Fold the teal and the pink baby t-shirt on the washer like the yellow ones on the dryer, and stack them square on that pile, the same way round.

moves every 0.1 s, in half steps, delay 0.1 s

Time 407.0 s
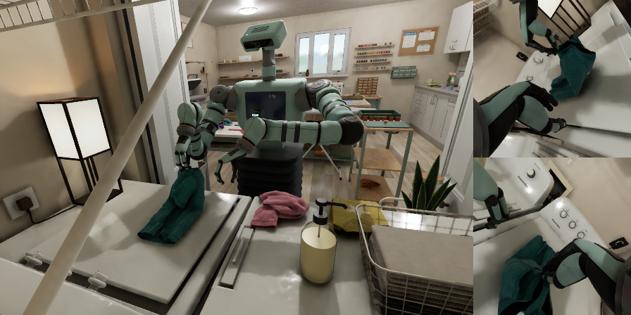C520 R451578433500600500470500405000t511529604i517537604m504537604e449586507 L487587424489598482591517537026t513480605i518441605m503441605e587550429

R493492475504500499500
R494492479504500499500
R493494482
R496496485502500499500
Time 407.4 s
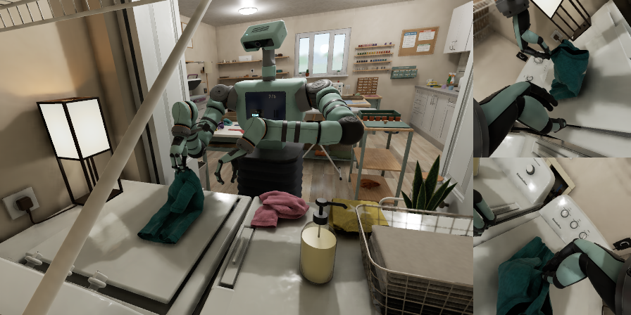C520 R449577427501600504470504405000t511529604i517537604m504537604e448582502 L487587424489598482591517537026t513480605i518441605m503441605e587550429

R498496494
R500496500
hold
hold
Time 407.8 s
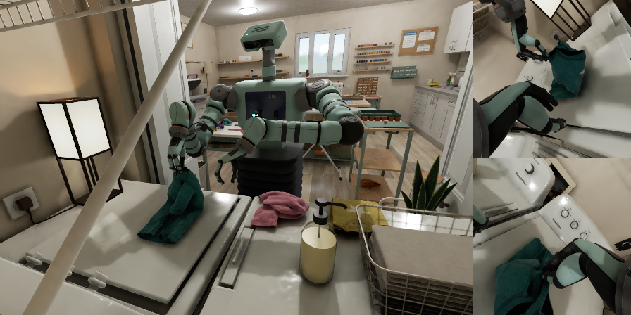C520 R448577425502600505470505405000t511529604i517537604m504537604e448580500 L487587424489598482591517537026t513480605i518441605m503441605e587550429

hold
R501496502
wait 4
R499498496503500500500
R496500485504500499500
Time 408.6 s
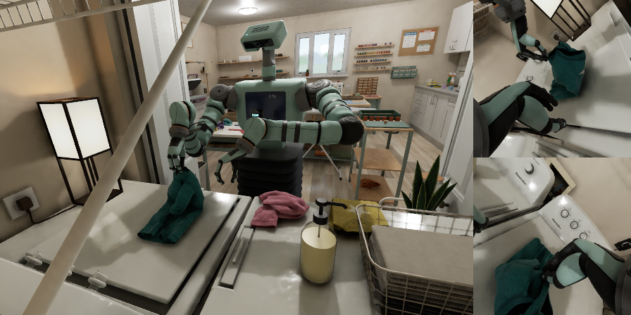C520 R448577425501600505470505405000t511529604i517537604m504537604e448580500 L487587424489598482591517537026t513480605i518441605m503441605e587550429

R494502479504500499500
R493504475504500499500
R492506471506500498500
R491508469506500498500
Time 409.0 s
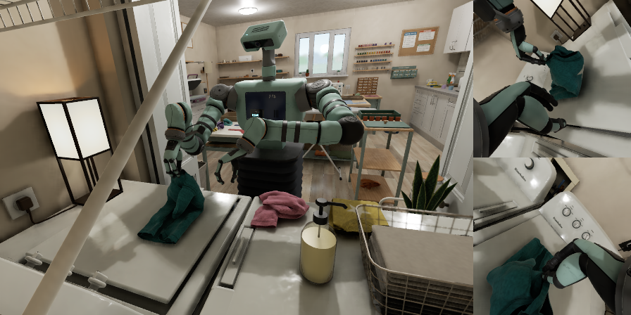C520 R447578419503600509470510405000t511529604i517537604m504537604e447577497 L487587424489598482591517537026t513480605i518441605m503441605e587550429

R489510468506500498500
R490512465506500498500
R488514463506500498500
R488516463506500498500
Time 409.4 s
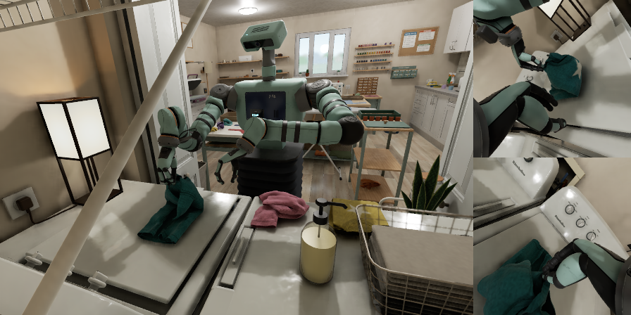C520 R444582412504599515470516406000t511529604i517537604m504537604e447570492 L487587424489598482591517537026t513480605i518441605m503441605e587550429

R490518465504500499500
R490520465504500499500
R491520466503500497500
R492520471503500497500
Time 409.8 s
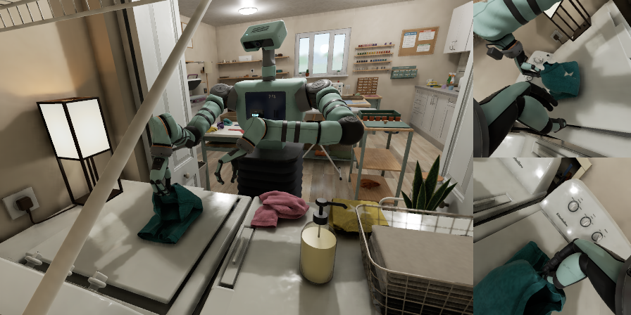C520 R441586403506598520470521407000t511529604i517537604m504537604e448563487 L487587424489598482591517537026t513480605i518441605m503441605e587550429

R493520475503500500500
R494520477503500500500
R494516479
R496512485500500500500
